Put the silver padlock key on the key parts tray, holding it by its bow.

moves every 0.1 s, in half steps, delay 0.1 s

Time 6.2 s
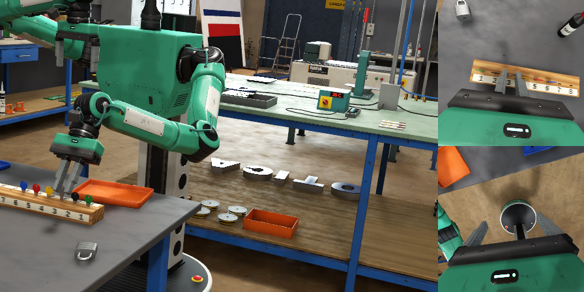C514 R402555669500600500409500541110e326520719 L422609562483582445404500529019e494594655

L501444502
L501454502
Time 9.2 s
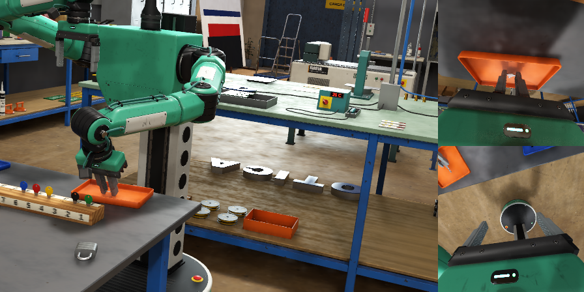C514 R402555669500600500409500541110e326520719 L443619597514587547405500530019e492565646

hold
hold
hold
L499498504
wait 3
L501498504500500500513
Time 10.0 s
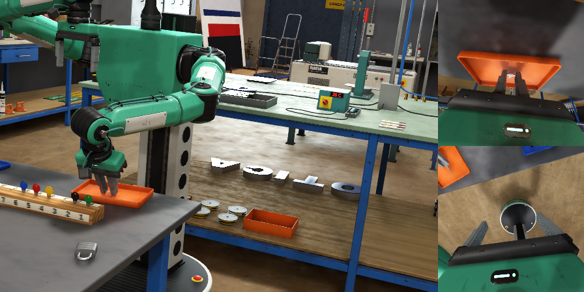C514 R402555669500600500409500541110e326520719 L443619597514587547405500530019e492565646

hold
hold
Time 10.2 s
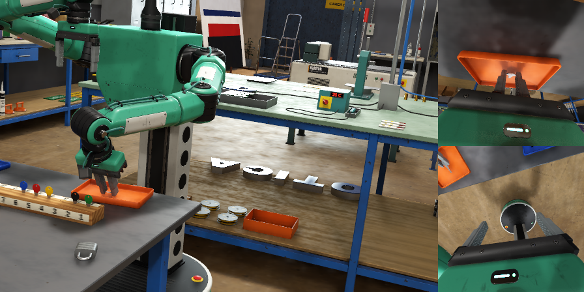C514 R402555669500600500409500541110e326520719 L443619598514587547405500530032e492565646

L499496502
L498486501496498501508
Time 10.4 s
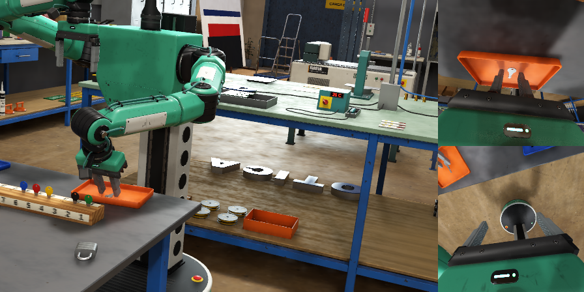C514 R402555669500600500409500541110e326520719 L443619598514587547405500530032e492565646

L498468499492500502500
L498448492488500503500
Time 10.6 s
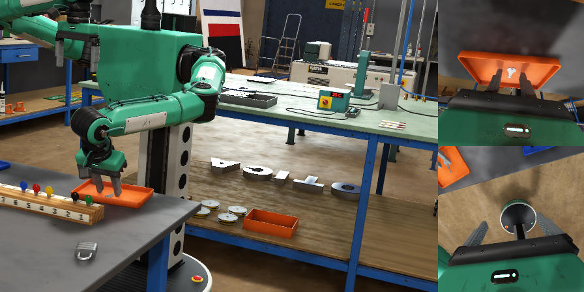C514 R402555669500600500409500541110e326520719 L443619597514588546404500529040e493564646

L494430485485500504500
L492420477483500505500
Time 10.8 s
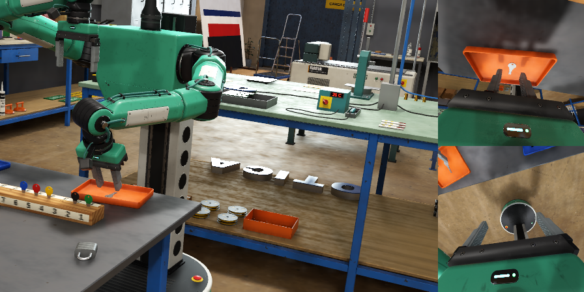C514 R402555669500600500409500541110e326520719 L443612596513590541404500530040e496560645

L491424476483500505500
Re499506498 L490438478487500504500e487462499
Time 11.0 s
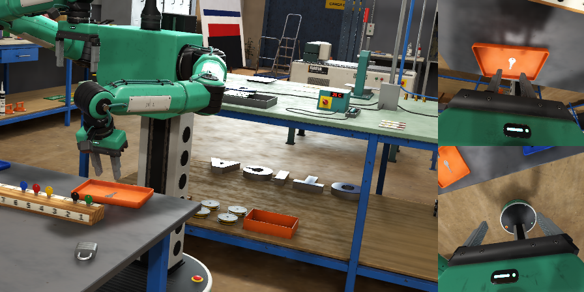C514 R402555669500600500409500541110e326520719 L442605593511593536404500530040e496557645

L493454483490500503500
L495472489494500502500
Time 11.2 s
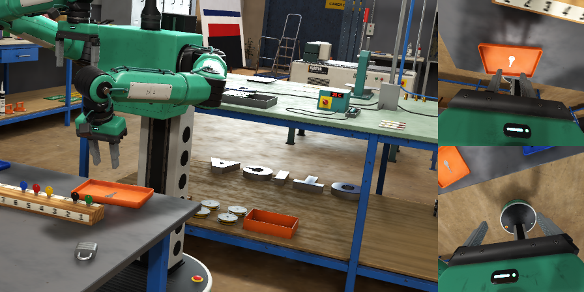C514 R402555669500600500409500541110e326520719 L441597590509595530404500530040e495552645

hold
hold
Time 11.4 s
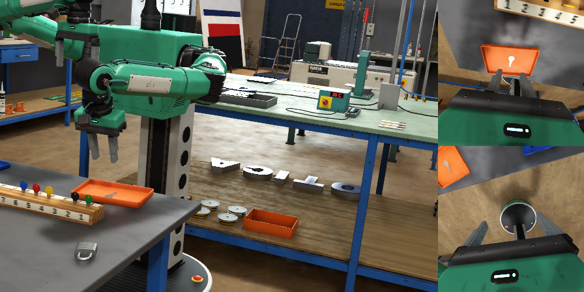C514 R402555669500600500409500541110e326520719 L440595589509595529404500530040e495551645

hold
hold
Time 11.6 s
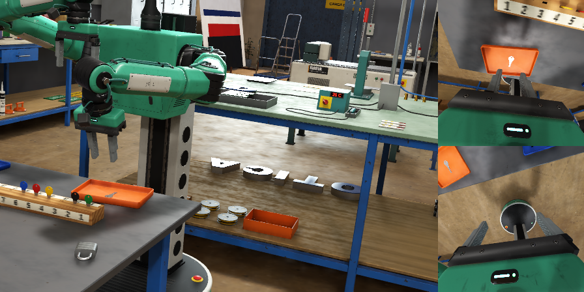C514 R402555669500600500409500541110e326520719 L441595589509595529404500530040e495551645

hold
hold
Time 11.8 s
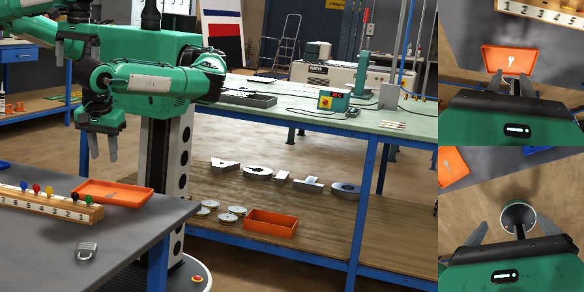C514 R402555669500600500409500541110e326520719 L441595589509595529404500530040e495551645

hold
hold
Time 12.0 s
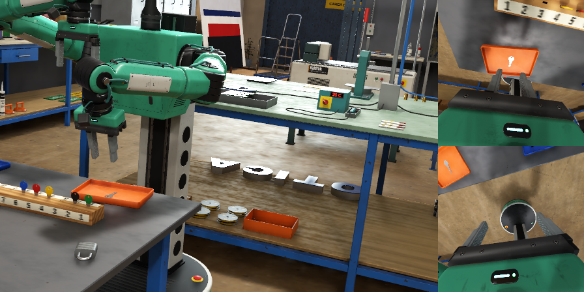C514 R402555669500600500409500541110e326520719 L441595589509595529404500530040e495551645

hold
L499496504
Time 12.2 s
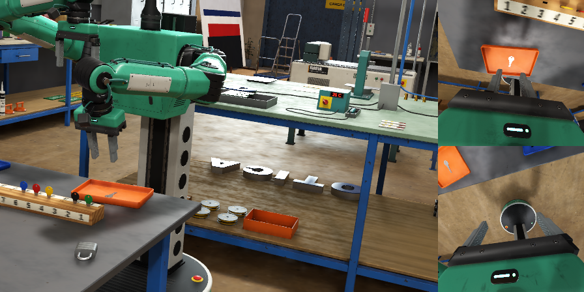C514 R402555669500600500409500541110e326520719 L441595589509595529404500530040e495551645

done
